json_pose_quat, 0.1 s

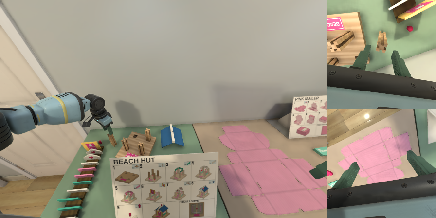R 324 -468 333, 1 -1 -100, 1 100 -1, 110. L 567 382 148, 0 -1 -100, 49 87 -1, 49. Base. Head 5 38. Camera 158 8 661, 79 7 -62, 9 -100 0
{"right": {"position": [0.324, -0.468, 0.333], "rotation": [0.004, 0.004, 1.000, -0.003], "gripper": 0.110}, "left": {"position": [0.567, 0.382, 0.148], "rotation": [0.001, 0.254, 0.967, -0.003], "gripper": 0.049}, "base": [0.000, 0.000, 0.000], "head": [0.088, 0.663]}

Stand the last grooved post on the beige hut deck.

{"left": {"position": [0.568, 0.382, 0.147], "rotation": [0.002, 0.256, 0.967, -0.003]}}
